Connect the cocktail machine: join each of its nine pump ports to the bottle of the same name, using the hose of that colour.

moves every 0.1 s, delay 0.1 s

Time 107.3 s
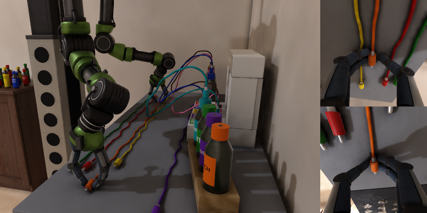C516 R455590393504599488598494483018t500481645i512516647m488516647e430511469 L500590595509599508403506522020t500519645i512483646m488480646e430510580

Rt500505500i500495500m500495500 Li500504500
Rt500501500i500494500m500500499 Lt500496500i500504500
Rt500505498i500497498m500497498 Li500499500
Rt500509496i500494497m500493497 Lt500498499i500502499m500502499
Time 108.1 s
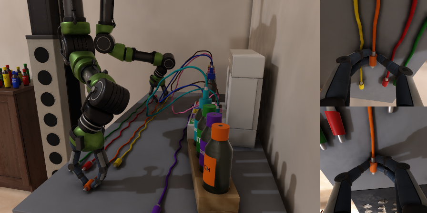C516 R455591393504599488598494483011t500484645i512512646m488513646e430511469 L500591595509599508403507522013t500515644i512486646m488483646e430510580

R500487503500500497500 L498485498499500493500
R500482504500500496500t500507498i500495498m500494498 L497480497498500491500t500493498i500507498m500503499
R500479506500500496500 L496479495498500489500t500495499i500506498m500502500
R500480508499500496500 L495480494497500489500
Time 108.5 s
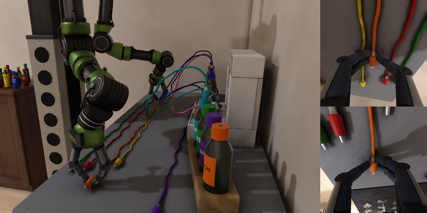C516 R455588393506599488598492483011t500485645i512512646m488513646e429511471 L500587594514599507403512522011t500514644i512487646m488484645e426510580

R500486507 L496485495498500491500
R500492505 Li500507498m500504499
hold
hold
